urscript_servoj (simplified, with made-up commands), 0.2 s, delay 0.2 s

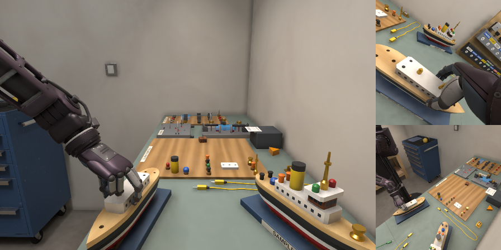R joints 74 116 -125 110 17 -38 116, 182 -571 104, 6 1 -100, 37 -93 1, 53, tips 13 7 104, 20 73 106, 6 73 106, -9 35 49, -19 35 45. Torso joints 805. Base. Camera -51 -922 357, 77 58 -26, 60 -80 -1
servoj([1.2905, 2.0163, -2.1812, 1.9163, 0.2910, -0.6638, 2.0174])
rq_move(87)
set_thumb([0.013, 0.007, 0.104])
set_index([0.020, 0.073, 0.106])
set_middle([0.006, 0.073, 0.106])
set_ring([-0.009, 0.035, 0.049])
set_little([-0.019, 0.035, 0.045])
set_torso([0.805])
set_base([0.000, 0.000, 0.0000])

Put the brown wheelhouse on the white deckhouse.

servoj([1.2449, 2.0448, -2.1084, 1.9467, 0.3398, -0.6687, 1.9710])
rq_move(90)
set_index([0.020, 0.071, 0.106])
set_middle([0.005, 0.072, 0.106])
set_ring([-0.009, 0.034, 0.054])
set_little([-0.018, 0.032, 0.049])
set_base([0.000, 0.000, -0.0002])
